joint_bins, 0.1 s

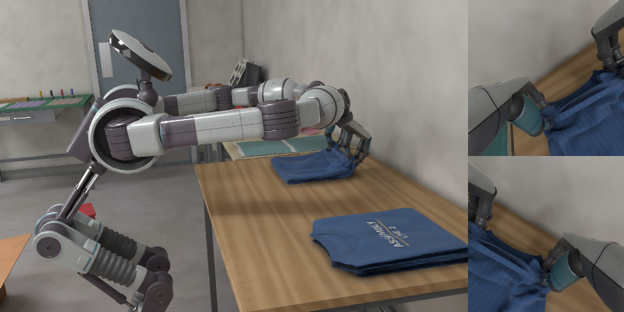R joints 134 26 -99 76 75 -70 59, 942 -63 70, -16 2 -99, 98 -8 -16, 0, tips 22 45 153, 30 64 154, 5 61 154. L joints 126 33 -84 75 -110 73 -139, 950 141 67, -16 0 -99, -98 6 16, 0, tips 23 -45 153, 32 -66 155, 5 -61 155. Torso joints 268. Base. Camera 169 -1647 608, 18 94 -28, 98 -20 -5

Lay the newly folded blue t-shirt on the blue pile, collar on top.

128 128 128 129 127 128 128 0 128 128 128 128 128 128 128 128 128 128 129 128 130 127 128 129 0 128 128 128 128 128 128 128 128 128 128 128 128 128
